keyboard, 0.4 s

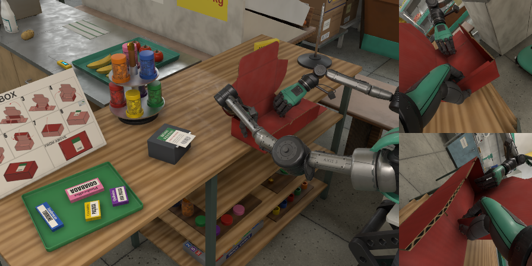R 321 913 1420, -42 89 19, -65 -15 -74, 0, tips 15 31 123, 20 46 124, 5 43 124, -12 44 120, -28 49 109. L 168 886 1249, 0 100 0, -73 0 -68, 4, tips 16 -38 123, 21 -57 125, 4 -58 124, -12 -57 122, -28 -57 110. Base. Camera 1820, 0 58 82, 100 1 0

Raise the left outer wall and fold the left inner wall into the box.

R> f1 thumb 2 16 -9 index -1 -8 -5 middle 0 -5 -4 ring 1 -2 -1 L> x4 thumb -1 20 8 index 0 -8 3 middle -1 -3 2 ring 0 -2 1
